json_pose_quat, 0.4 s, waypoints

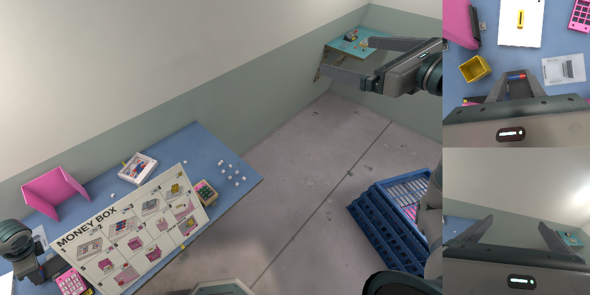R 567 -360 622, 93 23 -29, 31 -91 28, 128. L 299 623 32, -20 28 -94, 81 58 0, 49. Base. Camera 130 -7 855, 63 -7 -77, -10 -99 0
{"right": {"position": [0.567, -0.360, 0.622], "rotation": [0.016, 0.775, 0.215, 0.595], "gripper": 0.128}, "left": {"position": [0.299, 0.623, 0.032], "rotation": [0.152, -0.449, -0.877, -0.079], "gripper": 0.049}, "base": [0.000, 0.000, 0.000]}

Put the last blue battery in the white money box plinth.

{"left": {"position": [0.301, 0.622, 0.066], "rotation": [0.152, -0.448, -0.877, -0.079], "gripper": 0.040}}
